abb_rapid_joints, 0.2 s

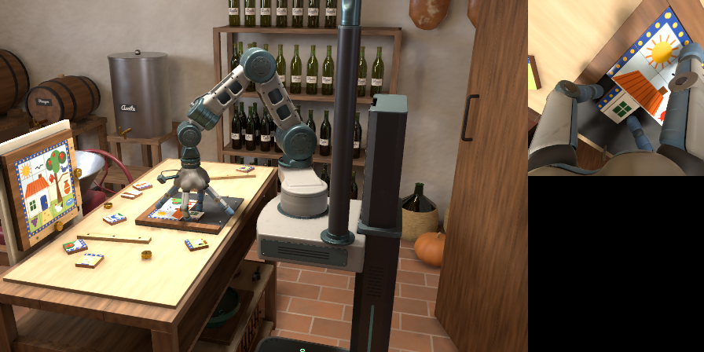R joints 69 -97 20 120 0 40 118, 413 2 859, 0 0 -100, 0 -100 0, 64, tips 0 -42 158, 122 0 140, 0 41 158, -124 0 138. Torso joints 570. Base. Camera -165 1301 1510, 24 -90 -35, -97 -26 0
MoveAbsJ [69.2,-97.2,19.8,120.2,-0.2,40.3,118.2], vmax, fine, tool0;
g_MoveTo 63.9;
Set_thumb [0.0,-41.6,157.6];
Set_index [121.6,0.0,140.4];
Set_middle [0.0,41.3,157.5];
Set_ring [-124.2,0.0,138.0];
Set_torso [570.0];
Set_base [0.0,0.0,0.0];

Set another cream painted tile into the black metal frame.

MoveAbsJ [69.1,-97.3,19.8,120.1,-0.1,40.3,118.2], vmax, fine, tool0;
g_MoveTo 78.3;
Set_thumb [0.0,-48.5,157.4];
Set_index [123.6,0.0,138.4];
Set_middle [0.0,48.8,157.4];
Set_ring [-123.2,0.0,137.9];
